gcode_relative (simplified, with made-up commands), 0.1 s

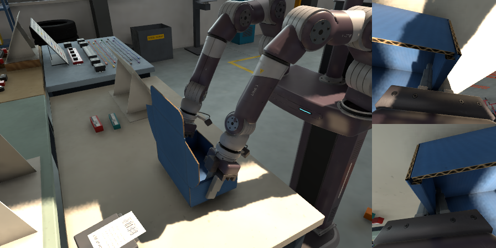R 545 -134 845, 42 -1 -91, 0 100 0, 13. L 545 108 846, 42 0 -91, 1 100 0, 13. Base. Camera 834 568 1404, -37 -77 -52, -89 46 -3

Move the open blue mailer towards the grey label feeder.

T1 G91 G1 X0.0 Y0.0 Z0.0 A0.0 B0.0 C0.0 S8.5
T2 G91 G1 X0.0 Y0.0 Z0.0 A0.0 B0.0 C0.0 S8.9
